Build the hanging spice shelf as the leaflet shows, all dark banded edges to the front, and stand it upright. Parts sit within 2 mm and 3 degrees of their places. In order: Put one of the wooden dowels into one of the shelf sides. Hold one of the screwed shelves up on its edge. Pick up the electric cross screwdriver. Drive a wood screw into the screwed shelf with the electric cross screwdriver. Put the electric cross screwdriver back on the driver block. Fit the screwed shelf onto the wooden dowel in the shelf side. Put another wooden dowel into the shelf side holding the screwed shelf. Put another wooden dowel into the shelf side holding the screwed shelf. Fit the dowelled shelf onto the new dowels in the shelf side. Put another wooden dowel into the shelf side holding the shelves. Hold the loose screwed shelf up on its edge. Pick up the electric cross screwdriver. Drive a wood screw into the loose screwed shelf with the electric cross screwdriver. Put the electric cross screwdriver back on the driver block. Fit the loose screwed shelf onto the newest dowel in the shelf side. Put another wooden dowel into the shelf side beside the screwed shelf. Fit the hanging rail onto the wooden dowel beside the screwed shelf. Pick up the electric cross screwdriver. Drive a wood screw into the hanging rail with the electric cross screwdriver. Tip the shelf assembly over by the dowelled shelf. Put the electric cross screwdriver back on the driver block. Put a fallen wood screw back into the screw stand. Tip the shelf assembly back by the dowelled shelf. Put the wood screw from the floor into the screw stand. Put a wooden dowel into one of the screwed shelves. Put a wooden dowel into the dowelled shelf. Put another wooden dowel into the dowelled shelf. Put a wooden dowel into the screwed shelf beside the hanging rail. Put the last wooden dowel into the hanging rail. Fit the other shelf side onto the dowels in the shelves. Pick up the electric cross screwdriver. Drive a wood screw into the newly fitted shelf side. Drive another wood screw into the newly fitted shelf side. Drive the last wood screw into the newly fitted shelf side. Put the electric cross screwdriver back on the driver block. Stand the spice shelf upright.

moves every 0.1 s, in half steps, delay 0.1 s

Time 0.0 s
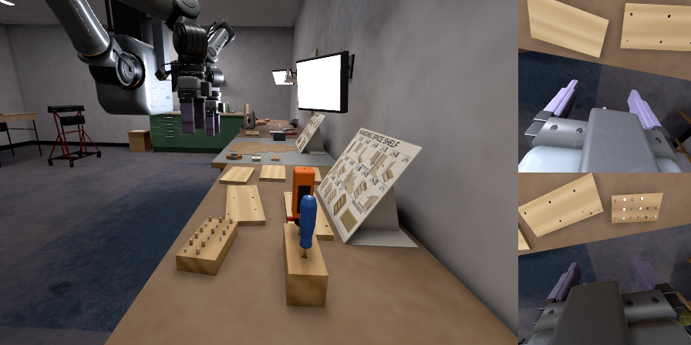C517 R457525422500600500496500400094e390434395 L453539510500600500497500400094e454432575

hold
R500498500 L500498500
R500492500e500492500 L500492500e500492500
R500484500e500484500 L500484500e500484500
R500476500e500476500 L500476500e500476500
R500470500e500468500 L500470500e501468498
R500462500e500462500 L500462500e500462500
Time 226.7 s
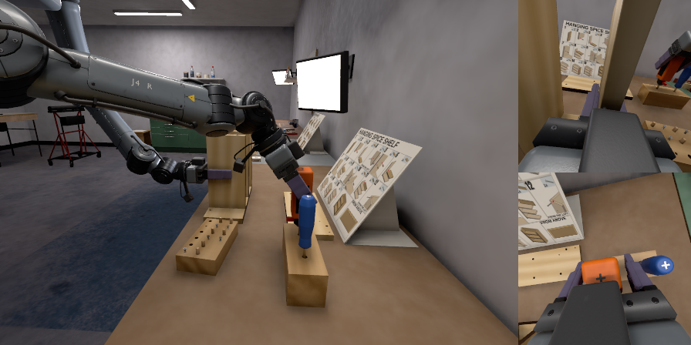C517 R529556379559581498497499400070e427492326 L479560444600499494494500400022e361500461

hold
R500500500500500500460
R500500500500500500460
R500500500500500500460
R500500500500500500460
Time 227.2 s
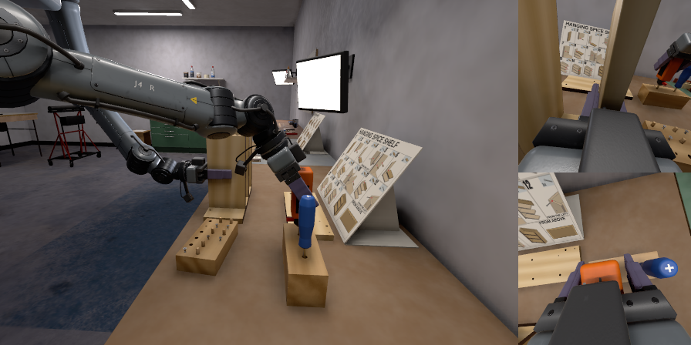C517 R529556380559581498498499400056e427492326 L479560444600499494494500400022e361500461

R500500500500500500460
R500500500500500500490
R500500500500500500490
R500500500500500500490
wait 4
R499474502
R499448502
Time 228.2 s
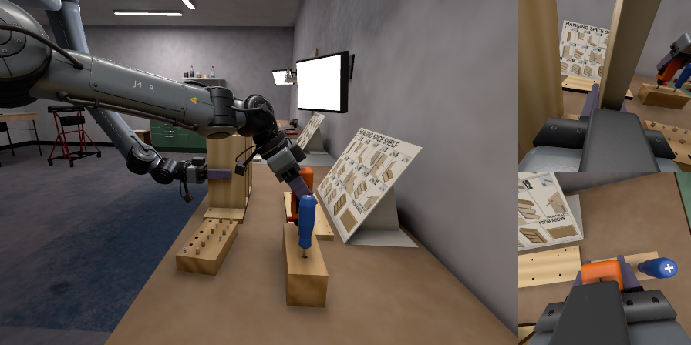C517 R529556379559581498498499400046e427492325 L479560444600499494494500400022e361500461

R501434503
R499434502
R496434500
R486440498
R452462495
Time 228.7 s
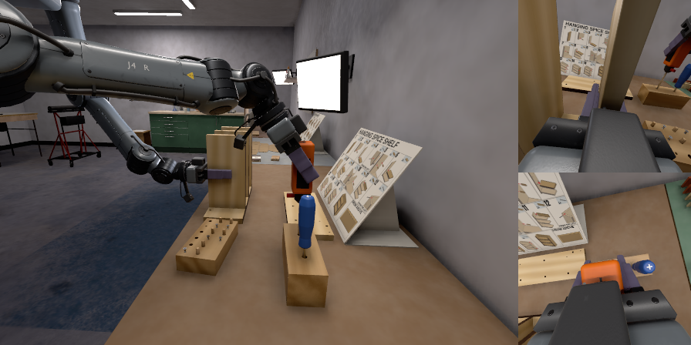C517 R528538379559581498498499400046e426492322 L479560444600499494494500400022e361500461

R417484490499502502500
R398498487
R398500487
R398502487
R398502487502500501500
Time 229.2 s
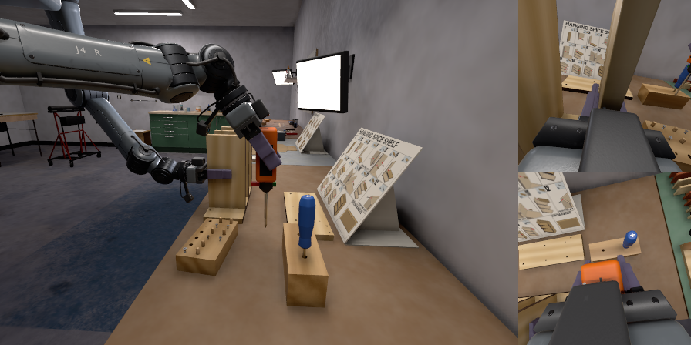C517 R504535377558581497497499400046e419489303 L479560444600499494494500400022e361500461

R404502488
R408502490
R418504490
R430506489e581434478
R435506492e583434493
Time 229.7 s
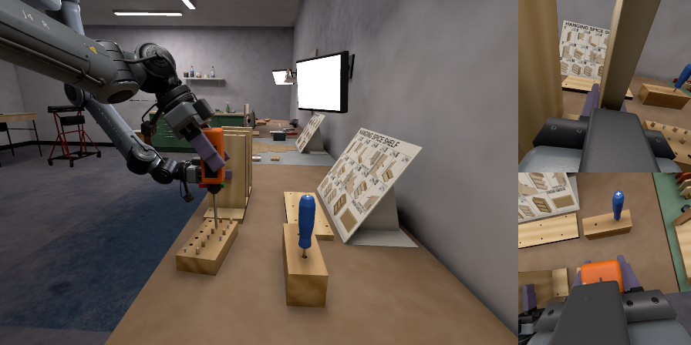C517 R478536374558581498497500400046e435472290 L479560444600499494494500400022e361499461

R443518491499502502500e576442507
R449536491
R463534494
R484516497
hold
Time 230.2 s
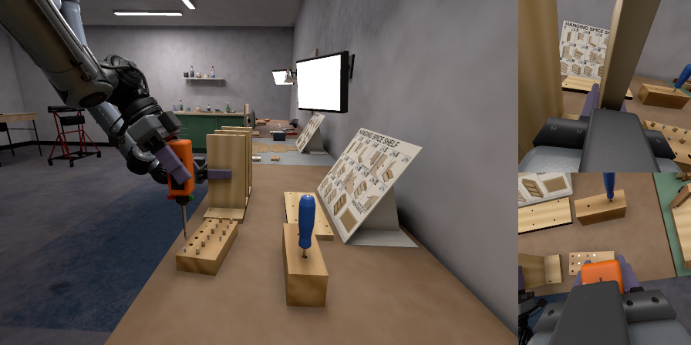C517 R465542372557582498496500400046e449463294 L479560444600499494494500400022e361499461

hold
hold
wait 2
R502500501
R503506499
R504512497
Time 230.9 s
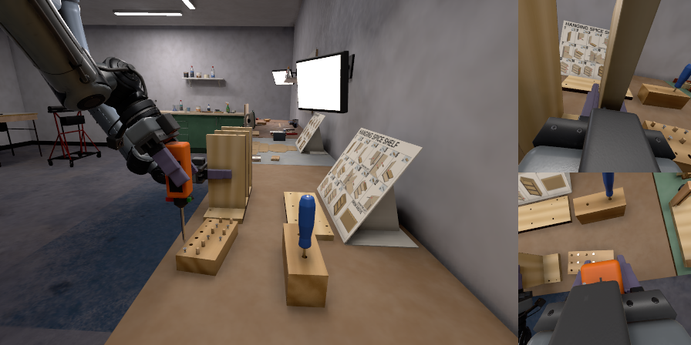C517 R466543371557582498496500400046e448464294 L479560444600499494494500400022e361499461

R504512500
R502510501
R502508501
R500508500
R497510501
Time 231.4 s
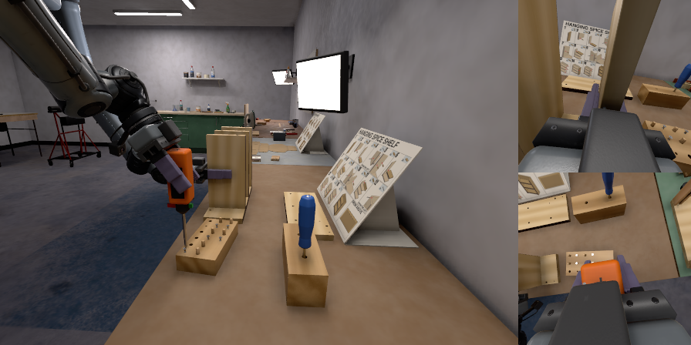C517 R467546371557582498496500400046e446465294 L479560444600499494494500400022e361499461

R496512500
R496514500
hold
hold
hold
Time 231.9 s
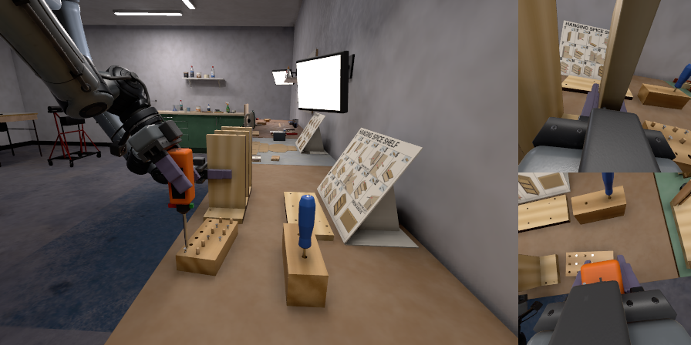C517 R467546371558582497496499400046e447465294 L479560444600499494494500400022e361499461

hold
hold
hold
hold
hold
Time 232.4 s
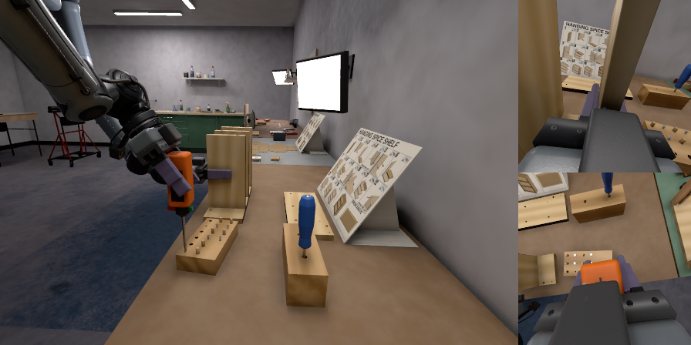C517 R466547371557582496496498400046e446466294 L479560444600499495495500400022e361500461

hold
hold
hold
R501486503
R501478503
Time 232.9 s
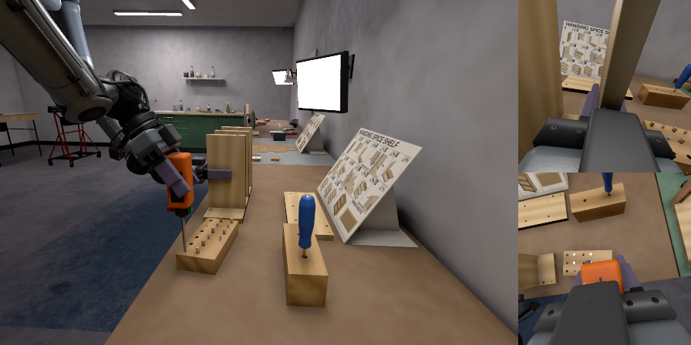C517 R466547371557582497496499400046e446466294 L479560444600499495495500400022e361500461

R502476501
R500480500
R500486500
R499494502501500498500
L500500500
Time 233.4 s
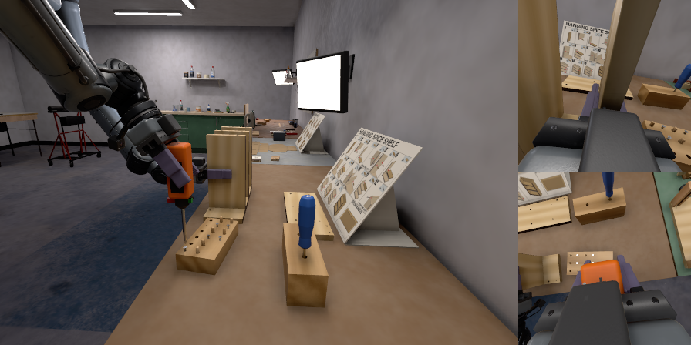C517 R466543371557582498496500400046e448463294 L479560444600499495495500400022e361499461

hold
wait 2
R500498500
hold
hold
R498504504
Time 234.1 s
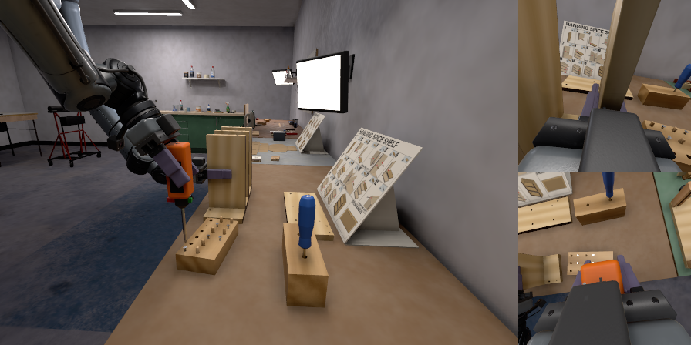C517 R466543371558582498496500400046e449463294 L479560444600499495495500400022e361499461

R496510505
R496512505
R499510502
R499508502
R498508499
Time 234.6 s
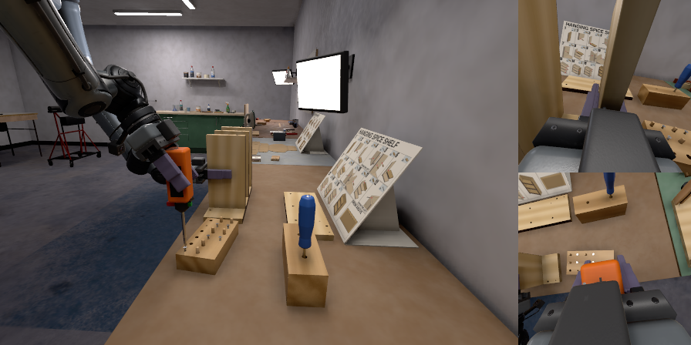C517 R465546372558581498496500400046e449464296 L479560444600499495495500400022e361499461

R498510499
R498512499500500500500
R498512499
hold
hold
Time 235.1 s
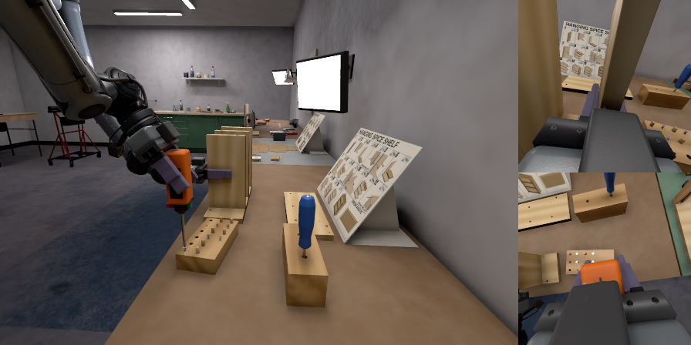C517 R465546372558582498496500400046e448465296 L479560444600499494494500400022e361499461

hold
hold
hold
hold
hold
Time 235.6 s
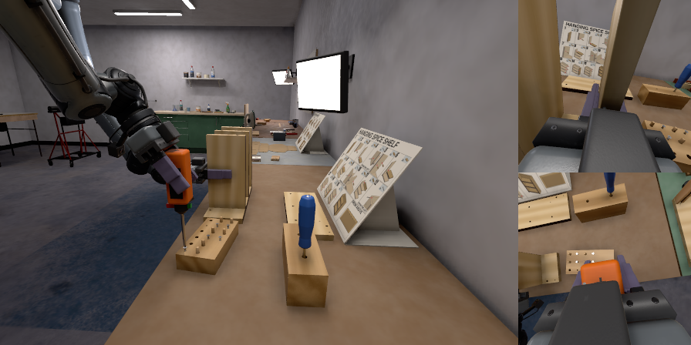C517 R465546372558581498496500400046e449465296 L479560444600499494494500400022e361499461

hold
hold
R501500498
R502490496
R504478497
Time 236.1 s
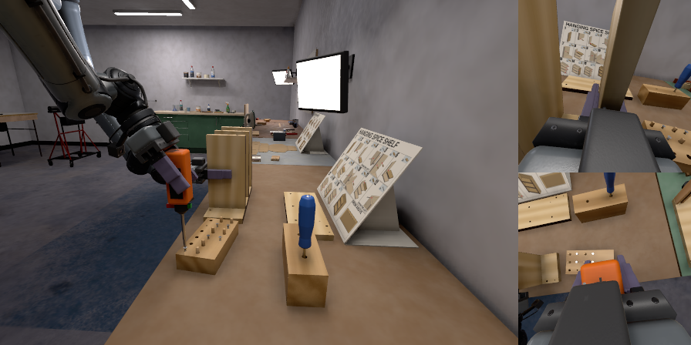C517 R465546372558582498496500400046e449464296 L479560444600499494494500400022e361500461

R503468499
R502460501
R499452502
R500450500
R500454500
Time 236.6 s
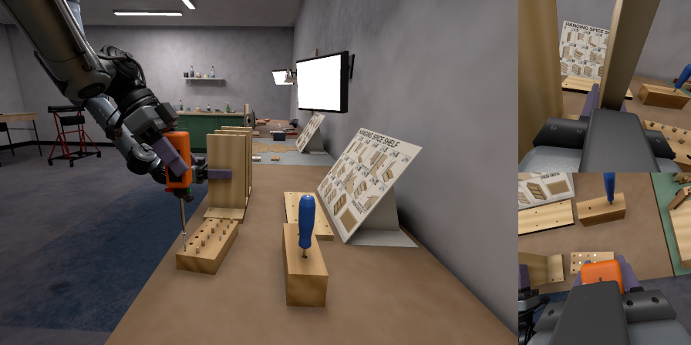C517 R465535372558581498496500400046e453459294 L479560444600499494494500400022e361499461

R500472500
hold
R500498500
hold
L499496502
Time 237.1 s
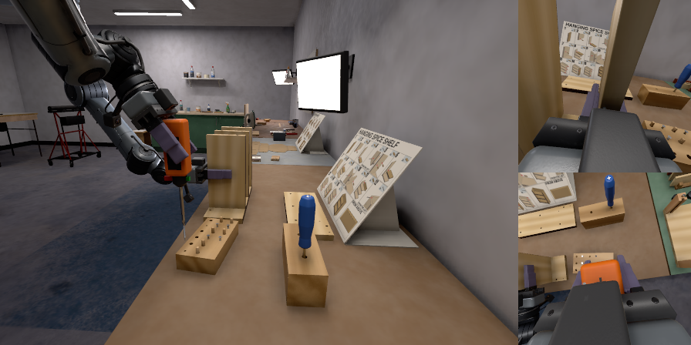C517 R465531372558581498496500400046e453457294 L479560444600499494494500400022e362499461

L500484509494500499500
L500470518487500499500
L503458526483500499500
R502500505503500499500 L504454533481500498500e473496538
R502502528516500499500 L504446544475500497500e470494546
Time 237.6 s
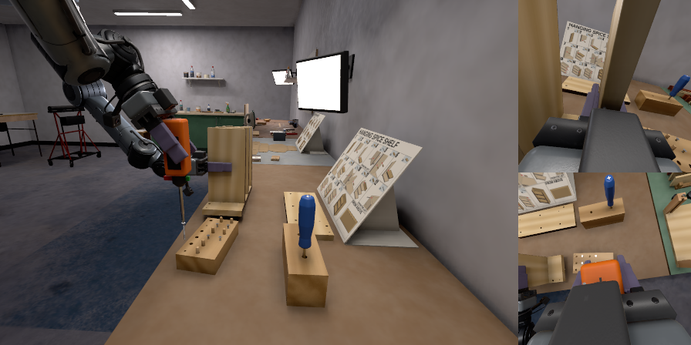C517 R465531372558581498496501400046e453457294 L479553448600499494494488401022e356499467

R505504551529500498500 L506438554470498499500e465492547
R503506563536500499500 L505436564465498499500e465488546
R503504563538500498500 L503438570465500499500
R503504563538500498500 L503442574465498499500
R505502564538500498500 L504448577465498499500
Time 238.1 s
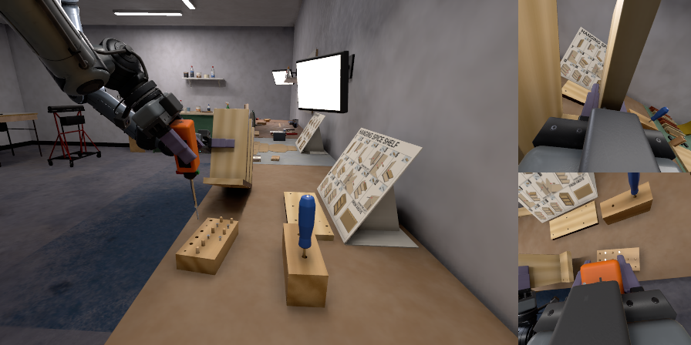C517 R467533388559577524496532405046e447464293 L480537465600498494494456410022e347496480

R504502562538500498500 L504454581465498499500
R504502562538500498500 L505458584464498501500
R504502562538500498500 L504466586464498501500
R503500563538500498500 L503472588464498501500
R504500562538500498500e496520522 L503478588466498502500
